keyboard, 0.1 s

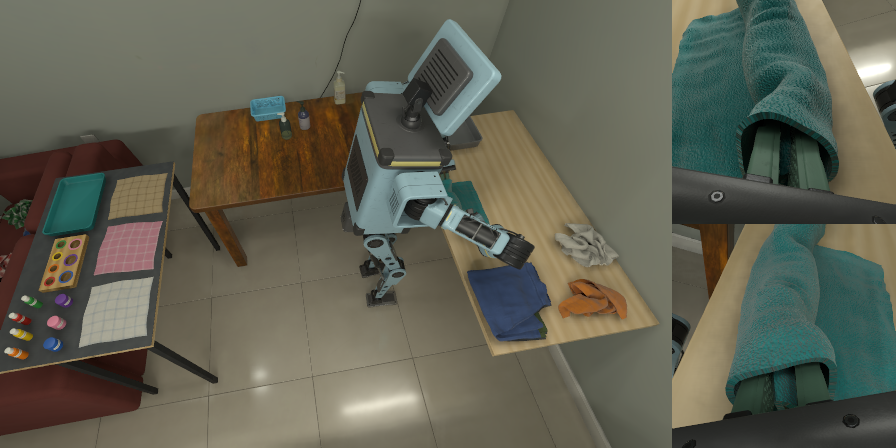R 530 1363 933, -13 51 85, 83 -41 38, 15. L 498 1372 1117, 13 52 -84, -91 40 10, 8. Base. Camera 2207, -3 83 55, 100 4 0

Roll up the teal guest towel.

R> d1 r2 s6 x1 L> x2
